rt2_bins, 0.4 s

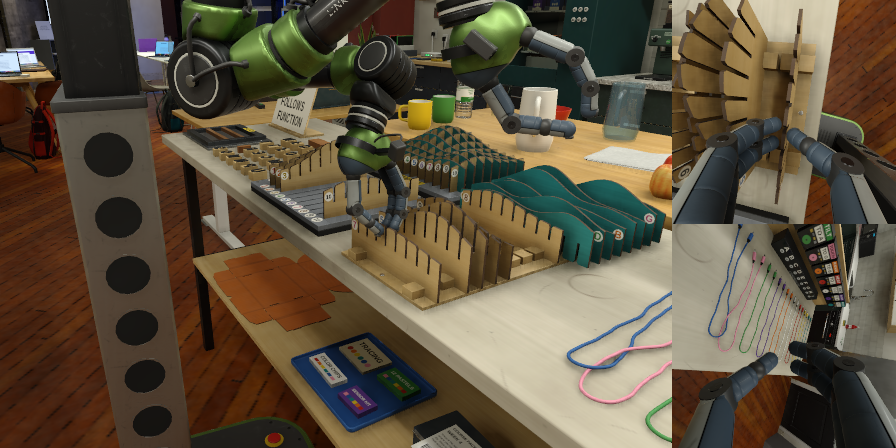R 336 -489 286, 57 -58 -59, 41 -42 81, 12, tips 0 -15 145, 12 14 147, -12 14 147. L 258 -225 82, 20 -20 -96, -97 -17 -16, 6, tips 0 12 146, 12 -11 147, -12 -12 147. Base. Camera -100 -905 381, 35 86 -36, 92 -38 -1

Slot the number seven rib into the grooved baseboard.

0 128 128 128 128 128 128 230 128 128 128 128 128 128 128 128 128 128 128 132 128 128 128 255 128 128 127 128 128 128 128 130 128 128 128 128
